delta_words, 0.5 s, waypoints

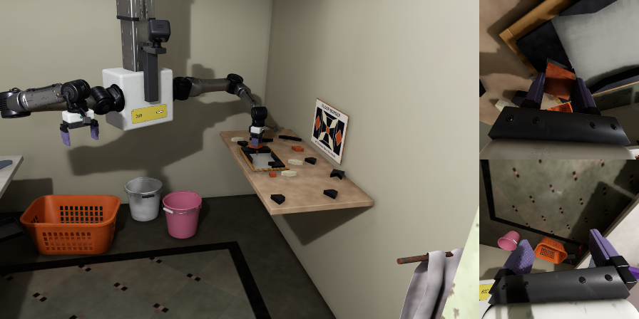R -544 506 1322, 0 100 0, -69 0 -73, 94. L 141 754 2054, 0 100 0, -37 0 -93, 46. Base. Camera 1636, 2 39 92, 100 -6 0

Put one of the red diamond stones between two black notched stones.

R right 0 L right 1 down 10 tipaway 0 close 9 B500500500
